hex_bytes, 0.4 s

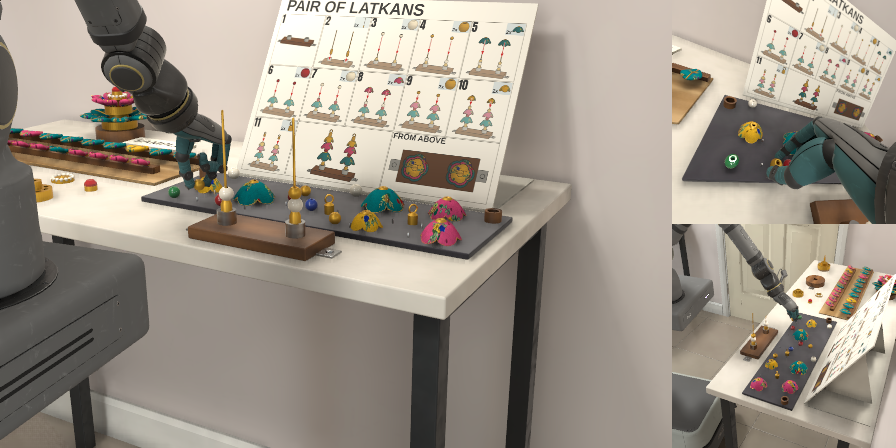R -185 302 1115, -18 95 25, 86 3 52, 5, tips 13 26 105, 14 50 106, 5 36 59. Camera 344, 0 31 95, 100 0 0

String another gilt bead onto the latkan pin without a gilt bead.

7428083A5820807784FFF80080080080080080080180E7EE
